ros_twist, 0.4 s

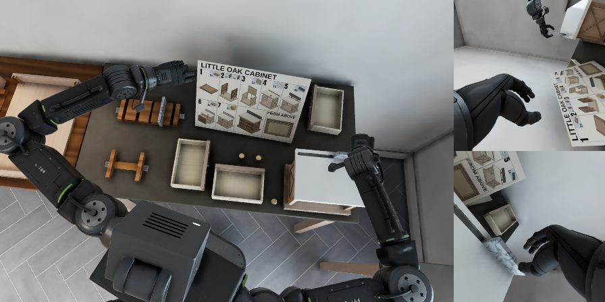R 620 -299 1174, 20 -36 -91, 92 39 5, 26, tips 12 20 105, 20 59 106, 5 58 105, -9 34 56, -18 33 49. L 522 269 1308, 70 -1 -71, -35 87 -35, 28, tips 13 -19 105, 20 -60 106, 5 -59 105, -8 -34 55, -18 -33 50. Base. Camera 130 -83 2087, 30 16 -94, 48 -87 1

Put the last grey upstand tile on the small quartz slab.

right_twist: {linear: {x: 0.000, y: 0.000, z: 0.000}, angular: {x: 0.00, y: 0.00, z: 0.00}}
right_gripper: {position: 0.026}
right_thumb: {thumb_x: 0.000, thumb_y: 0.000, thumb_z: 0.000}
right_index: {index_x: 0.000, index_y: 0.000, index_z: 0.000}
right_middle: {middle_x: 0.000, middle_y: 0.000, middle_z: 0.000}
right_ring: {ring_x: 0.000, ring_y: 0.000, ring_z: 0.000}
right_little: {little_x: 0.000, little_y: 0.000, little_z: 0.000}
left_twist: {linear: {x: 0.000, y: -0.001, z: 0.000}, angular: {x: 0.00, y: 0.00, z: 0.00}}
left_gripper: {position: 0.027}
left_thumb: {thumb_x: 0.000, thumb_y: 0.000, thumb_z: 0.000}
left_index: {index_x: 0.000, index_y: 0.000, index_z: 0.000}
left_middle: {middle_x: 0.000, middle_y: 0.000, middle_z: 0.000}
left_ring: {ring_x: 0.000, ring_y: 0.000, ring_z: 0.000}
left_little: {little_x: 0.000, little_y: 0.000, little_z: 0.000}
cmd_vel: {linear: {x: 0.000, y: 0.001}, angular: {z: 0.010}}
